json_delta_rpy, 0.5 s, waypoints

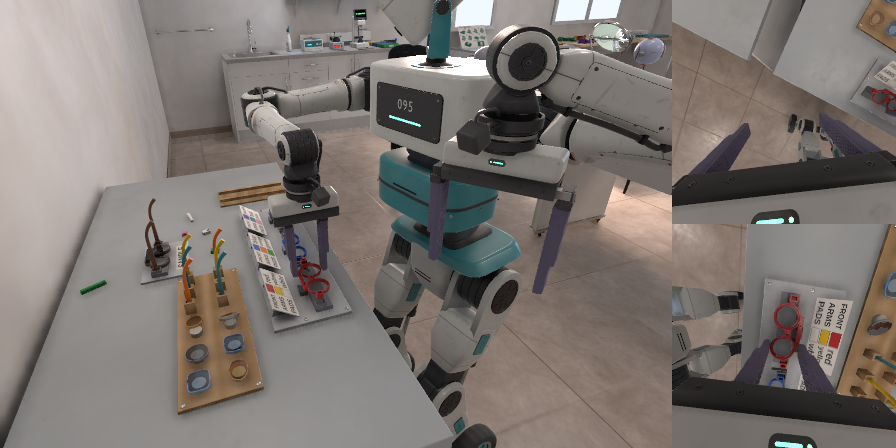R 409 19 50, -1 0 -100, 97 -22 -1, 52. L 320 370 219, 0 0 -100, 38 -93 0, 128. Base. Camera 719 649 534, -45 -75 -48, -85 53 -3

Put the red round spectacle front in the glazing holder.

{"right": {"position": {"x": 1.1, "y": -0.8, "z": -7.9}, "rotation": {"roll": 0.2, "pitch": -0.2, "yaw": 0.2}, "grip": 0.40}, "left": {"position": {"x": -0.1, "y": -0.2, "z": 0.1}}}
